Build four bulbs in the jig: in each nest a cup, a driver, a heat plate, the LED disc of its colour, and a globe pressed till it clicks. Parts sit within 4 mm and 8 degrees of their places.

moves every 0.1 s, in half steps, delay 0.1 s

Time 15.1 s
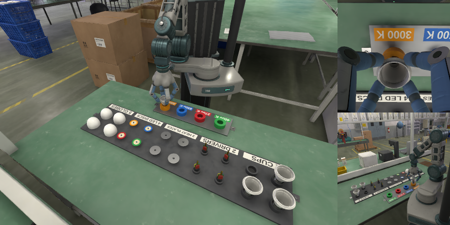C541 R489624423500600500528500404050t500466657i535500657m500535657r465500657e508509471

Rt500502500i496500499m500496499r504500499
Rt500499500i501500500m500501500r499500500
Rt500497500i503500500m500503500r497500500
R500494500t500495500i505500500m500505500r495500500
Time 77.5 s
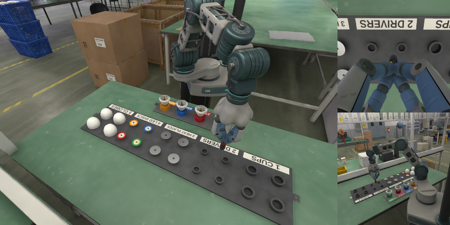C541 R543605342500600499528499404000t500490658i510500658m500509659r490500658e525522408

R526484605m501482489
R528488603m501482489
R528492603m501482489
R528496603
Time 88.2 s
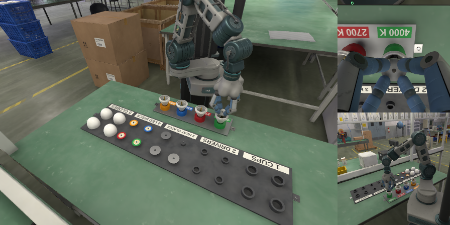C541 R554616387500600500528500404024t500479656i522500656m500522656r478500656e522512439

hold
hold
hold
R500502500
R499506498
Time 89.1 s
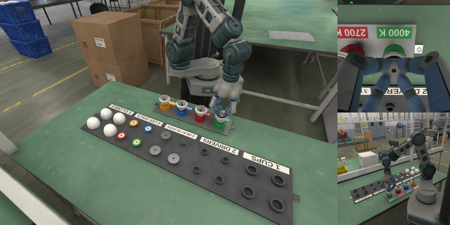C541 R554618387500600500528500404024t500479656i522500656m500522656r478500656e523513437

R500506500
hold
hold
R500500500
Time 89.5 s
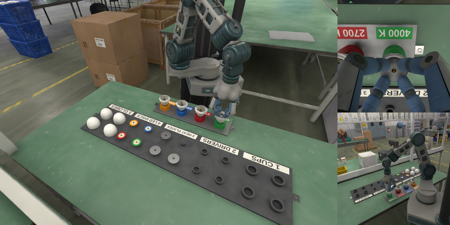C541 R554619387500600500528500404024t500479656i522500656m500522656r478500656e523513437

hold
Rt500506497i490500495m500490495r510500495
R500498500t500498499i500500498m500499498r501500498
R500496500t500489501i510500501m500510501r490500501
R500494500t500486502i514500502m500513502r486500502
R499488498m500513502r487500502
R495476496m500507501
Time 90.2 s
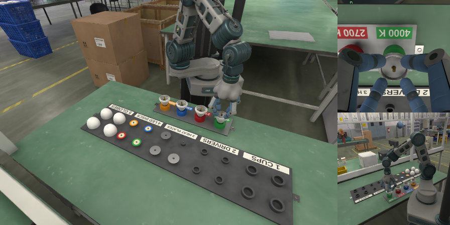C541 R554618387500600500528500404045t500468657i531500657m500531657r469500657e523513437

R478472494t500498500
R449474487r499500500
R424486481
R406498476
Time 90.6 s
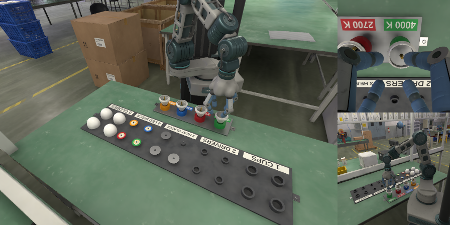C541 R545613384500600500528500404052t500464658i535500658m500536658r464500658e518511441

R400508474
R398514475
R400518474
R400522474
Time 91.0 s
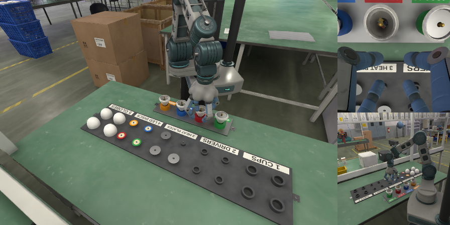C541 R526615379501600500528500404052t500464658i535500658m500536658r464500658e514512440

R400524474e472520478
R400526474
R402528474
R407532473
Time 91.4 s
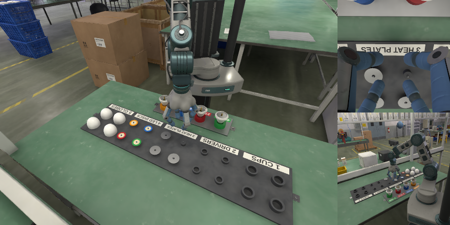C541 R502621373501600500528500404052t500464658i535500658m500536658r464500658e506517433

R426534479
R453534490
R478526494
R493512497
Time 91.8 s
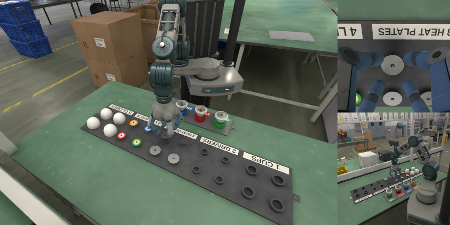C541 R490628370500600500528500404052t500464658i535500658m500536658r464500658e501521427

hold
R501500502
hold
R500506500t500505500i495500500m500494500r505500500
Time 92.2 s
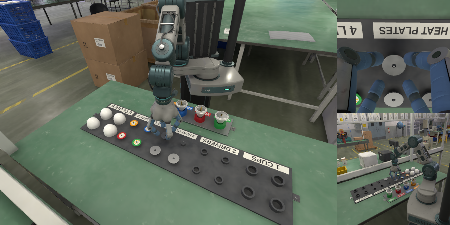C541 R490628370500600500528500404052t500464658i535500658m500536658r464500658e502521427

R500518500
R503524500t500505500i495500500m500494500r505500500
R503522500t500505500i495500500m500494500r505500500
R500514500t500505500i495500500m500494500r505500500
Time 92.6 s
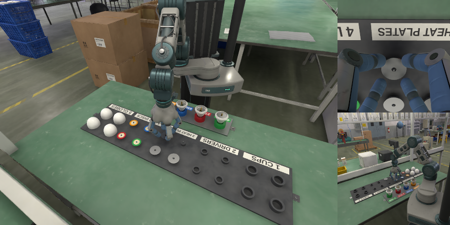C541 R490632370500600500528500404039t500471658i530500658m500529658r470500658e501522425

Rt500505500i495500500m500494500r505500500
Rt500501500i495500500m500500499r501500500
Rt500503498i497500498m500496498r504500498
Rt500506497i493500496m500490496r509500496
hold
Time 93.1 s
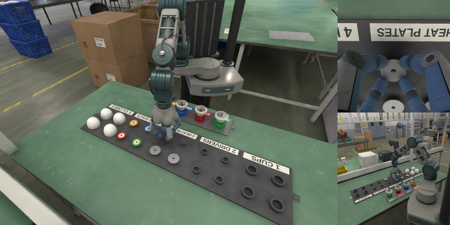C541 R490633370500600500528500404034t500473658i526500658m500527657r472500658e501522425

Ri494500498
R500504500i495500499m500495498r505500499
Rt500503499i494500498m500493497r506500498
Rt500504499i493500497m500492497r507500497
Rt500505498i492500496m500491496r508500496
Rt500506498i491500496m500490496r509500496
Rt500506497i490500495m500489495r510500495
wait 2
R501500502
R501494502
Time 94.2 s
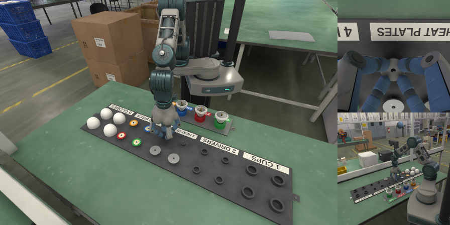C541 R490633370500600500528500404025t500477655i522500656m500521656r478500655e501522425

R500484500
R500476500
R501470502
R508466504
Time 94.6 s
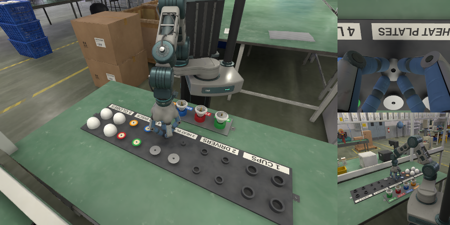C541 R490628370500600500528500404025t500478655i522500656m500521656r478500655e502520427

R526458518
R545450532
R564450545
R576458551
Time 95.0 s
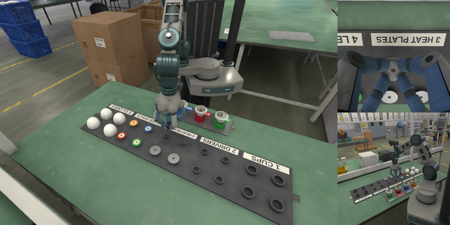C541 R497619374500600499528499404025t500478655i522500656m500521656r478500655e505516434

R584466555
R588472557
R589478559
R587484558
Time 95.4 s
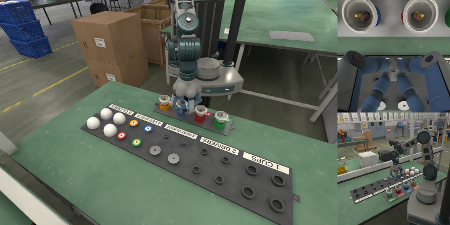C541 R517612388499600499528499404025t500478655i522500656m500521656r478500655e511510450

R583494556
R574508548e509502526
R549524531
R524532517
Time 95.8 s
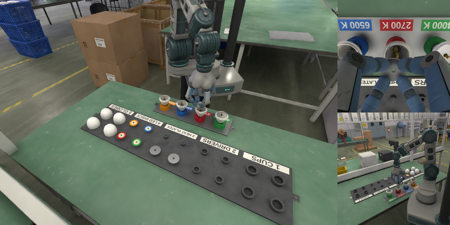C541 R532613398499600499528500404025t500478655i522500656m500521656r478500655e513510456

R508522504
R503508500
hold
hold
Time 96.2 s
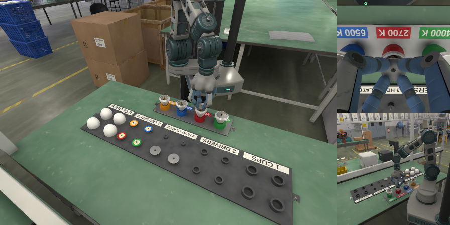C541 R533616399500600500528500404025t500478655i522500656m500521656r478500655e513510455

hold
R500504500
R500508500
R499510498
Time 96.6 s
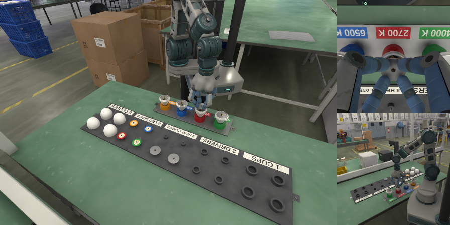C541 R533617399500600500528500404025t500478655i522500656m500521656r478500655e513510454

R499510498
R500510500
R501508502
hold
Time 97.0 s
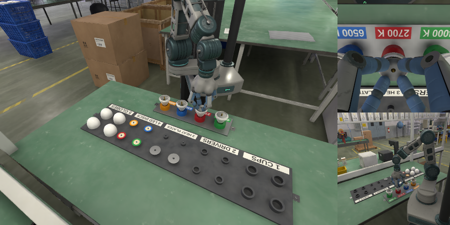C541 R533619398500600500528500404025t500478655i522500656m500521656r478500655e514510453

R500502500
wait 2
R500498500t500506498
Rt500502499i495500497m500495497r505500497
R500496500t500493501i506500500m500506500r494500500
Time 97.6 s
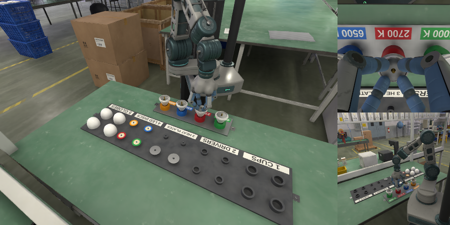C541 R533619399500600500528500404025t500478656i522500656m500521656r478500655e514510453

R499492498t500488502i513500502m500514502r487500502
R495480496t500488502i514500503m500515503r486500503
R487470489m500510502r491500502
R468470469
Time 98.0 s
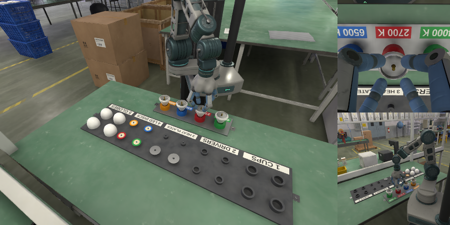C541 R532617398500600500528500404045t500467657i531500657m500531657r468500657e513510454

R444478447
R426490432
R417498426
R415506423
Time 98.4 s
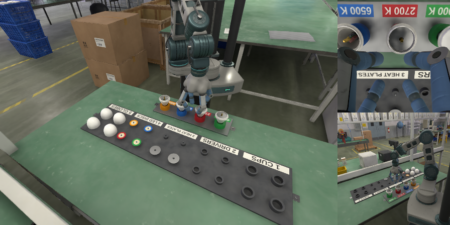C541 R520612386500600500528500404052t500465658i536500658m500535658r465500657e511511447

R415512423
R415516423
R415518423
R418520424
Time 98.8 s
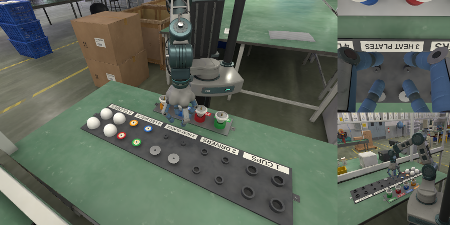C541 R501615370501600501528500404052t500465658i536500658m500535658r465500658e506516431

R419526425e467544430
R423534427
R429544435
R452548453
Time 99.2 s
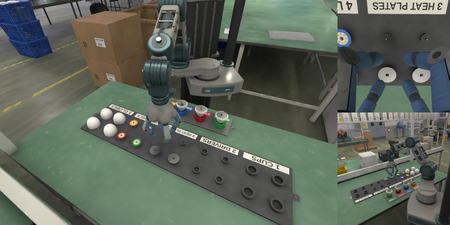C541 R486620357501600501528501404052t500465658i536500658m500535658r465500658e500524420

R475544476
R491526491
hold
hold
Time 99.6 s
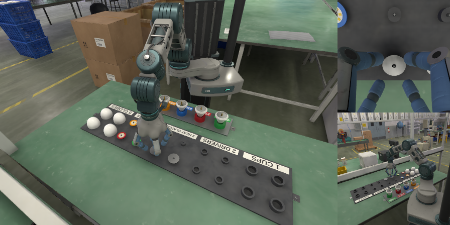C541 R479628350500600500528500404052t500465658i536500658m500535658r465500658e497530411

hold
R503510500t500505500i494500500m500494500r505500500
R503522500
R500524500t500505500i494500500m500494500r505500500
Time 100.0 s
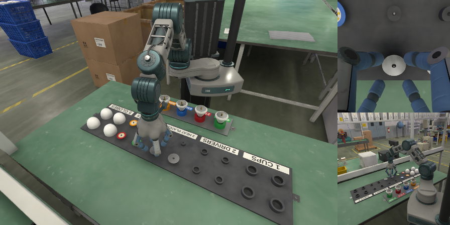C541 R479630350500600500528500404047t500467658i533500658m500533658r467500658e497531411

R500518500t500505500i494500500m500494500r505500500
R500510500t500505500i494500500m500494500r505500500
Rt500505500i494500500m500494500r505500500
Rt500501499i497500499m500498499r502500499
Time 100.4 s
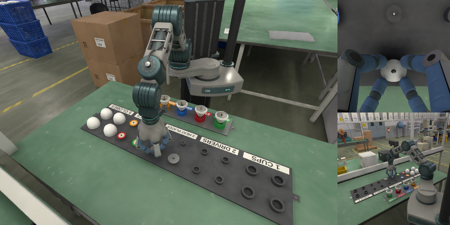C541 R479633350500600500528500404035t500473658i527500658m500527658r472500658e496531410

Rt500504498i492500496m500492496r507500497
Rt500504498i492500496m500492496r507500497
Rt500505499i492500497m500492497r507500498
Rt500504499i494500498m500494498r505500498
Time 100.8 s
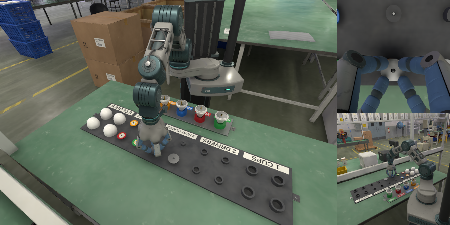C541 R479633350500600500528500404026t500477656i521500656m500521656r477500656e497531410

Rt500503499i493500498m500493498r506500498
Rt500504498i492500497m500492497r508500497
Rt500505498i491500496m500491496r509500496
Rt500506497i490500495m500490495r510500495
Ri489500494m500489494r511500495
hold
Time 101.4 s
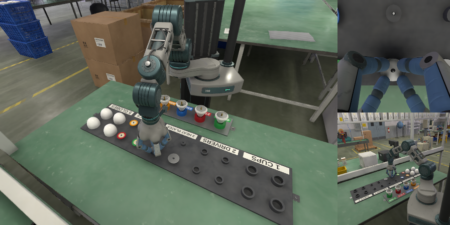C541 R479632350500600500528500404025t500477656i521500656m500521656r478500656e497531410

hold
R500498500
R500492500
R500484500
R501478502
R502472503
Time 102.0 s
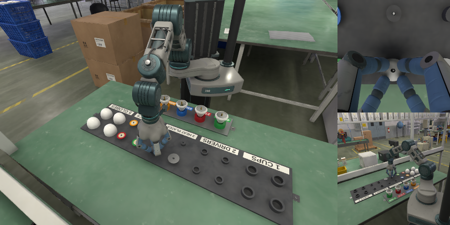C541 R479631350500600500528500404025t500477656i521500656m500521656r478500656e497531411

R505464511
R516456533
R529452558
R542456578
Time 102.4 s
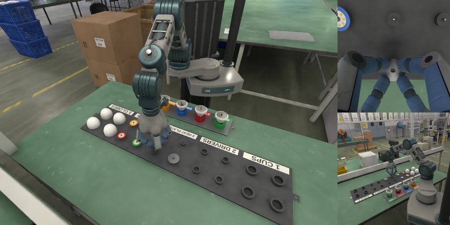C541 R481624353500600500528500404025t500477656i521500656m500521656r478500656e498526416

R547464589
R549470595
R550474597
R551478599
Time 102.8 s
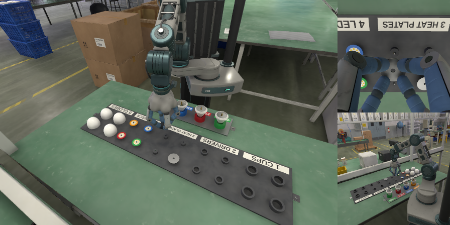C541 R492615374499600499528499404025t500477656i521500656m500521656r478500656e505514439

R551482599
R551484599
R551488599
R549500595
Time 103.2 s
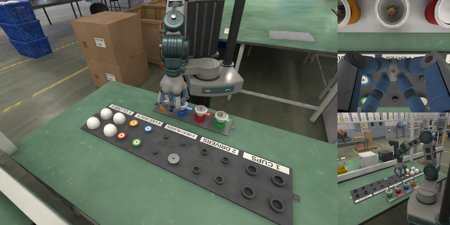C541 R501611392499600499528499404025t500477656i521500656m500521656r478500656e508510455

R545512586
R530524559
R517530530
R507522510
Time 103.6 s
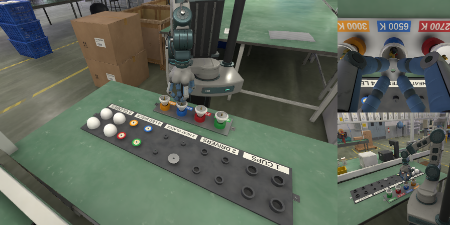C541 R510614410499600499528499404025t500477656i521500656m500521656r478500656e509509470

R502508503
hold
hold
hold
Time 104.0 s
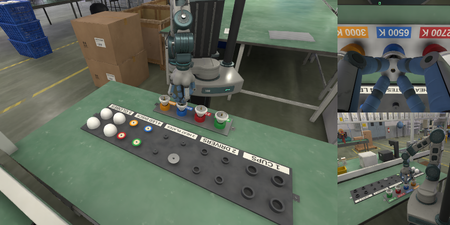C541 R511616411500600500528500404025t500477656i521500656m500521656r478500656e509509470

R500504500
R502508499
R502510499
R500510500
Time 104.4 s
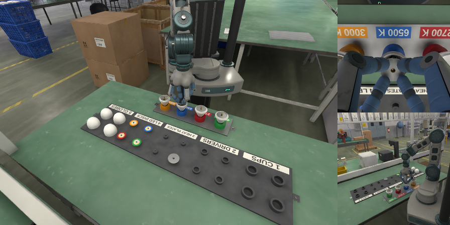C541 R511617411500600500528500404025t500477656i521500656m500521656r478500656e509509469

R500510500
R500510500
hold
hold
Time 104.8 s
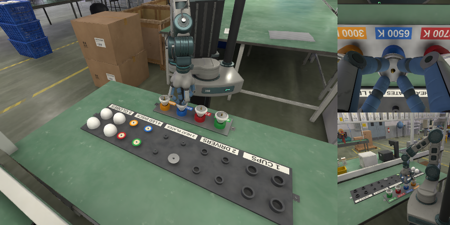C541 R511619411500600500528500404025t500477656i521500656m500521656r478500656e509509467

hold
Rt500505498i491500496m500491496r509500496
R500498500t500498500i500500499m500500499r500500499
R500494500t500490501i511500501m500511501r490500501
R502490499t500487502i515500502m500515502r487500502
R499480496r488500502
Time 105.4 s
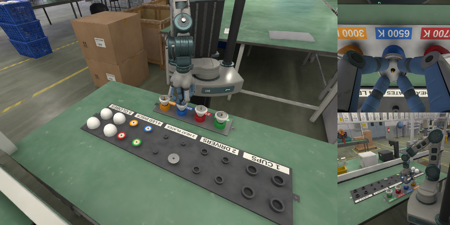C541 R511619411500600500528500404029t500474656i523500655m500523655r476500656e509509467

R497472485r494500501
R492472454
R487478423i501500500m500501500
R482490400
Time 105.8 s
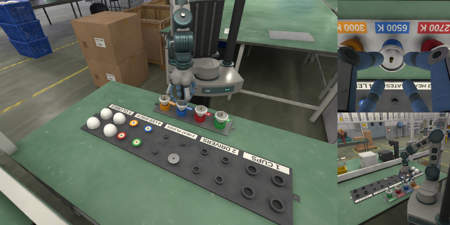C541 R510613404500600500528500404052t500465658i535500658m500535658r465500658e509509463

R480500391e496516402
R481506388e495522400
R479512389e494528399
R480516386
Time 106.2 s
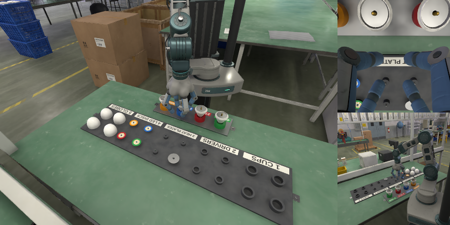C541 R506613381500600501528500404052t500465658i536500657m500536658r465500658e508513441

R478518388
R479520389
R480526391
R483534394
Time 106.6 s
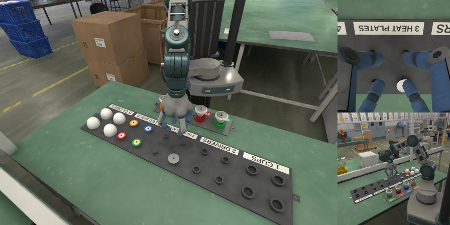C541 R501617357500600501528501404052t500465658i536500657m500536658r465500658e507521419

R484542406
R488546435
R494544467
R499526488
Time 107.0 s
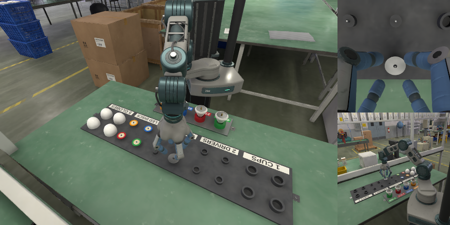C541 R498625341500600501528501404052t500465658i536500657m500536658r465500658e506529406

hold
hold
R500500500
R500502500t500506500i495500500m500495500r505500500
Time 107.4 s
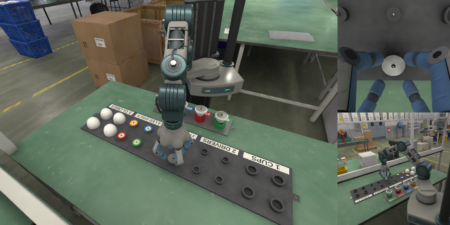C541 R498628340500600500528500404052t500465658i536500657m500536658r465500658e506530404

R500512500
R498522501t500506500i495500500m500495500r505500500e496514498
R498524501t500506500i495500500m500495500r505500500
R500520500t500506500i495500500m500495500r505500500
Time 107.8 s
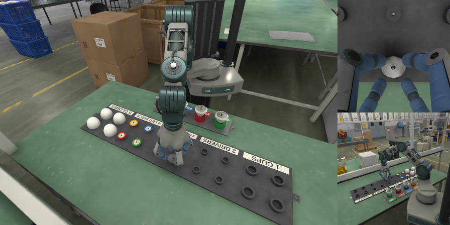C541 R498631340500600500528500404041t500471658i531500657m500531657r470500658e506532403

Rt500506500i495500500m500495500r505500500
R500504500t500501500i495500500m500495500r505500500
Rt500503499i497500499m500497499r504500499
Rt500506497i494500497m500492497r507500497
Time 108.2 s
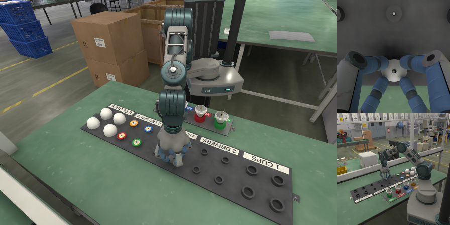C541 R498633340500600500528500404033t500475658i526500658m500527658r474500658e506533402

Rt500507497i492500496m500491496r508500496
Rt500507498i492500497m500491497r509500497
Rt500505498i493500497m500493497r507500497
Rt500506498i492500497m500491497r508500497
Rt500506497i491500496m500490496r509500496
Rt500507497i489500496m500489495r510500495
Rt500508496i488500495m500487494r512500494
hold
